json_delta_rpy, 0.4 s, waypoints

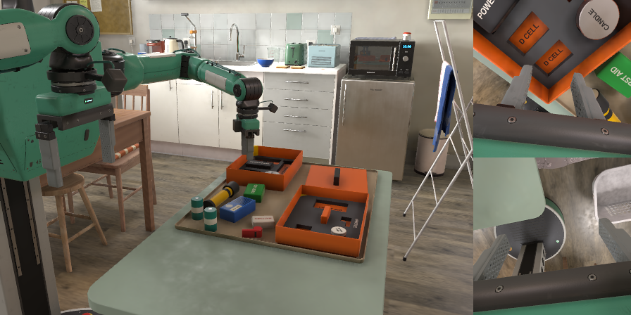R 432 -254 291, 0 0 -100, 0 -100 0, 110. L 436 465 101, 0 0 -100, 60 -80 0, 49. Base. Camera 895 -741 510, -36 88 -31, 93 38 0

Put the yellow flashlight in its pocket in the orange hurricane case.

{"right": {"position": {"x": -0.2, "y": 0.0, "z": 0.1}}, "left": {"position": {"x": -4.7, "y": -100.2, "z": -0.4}, "rotation": {"roll": 0.1, "pitch": 0.3, "yaw": 26.2}}}
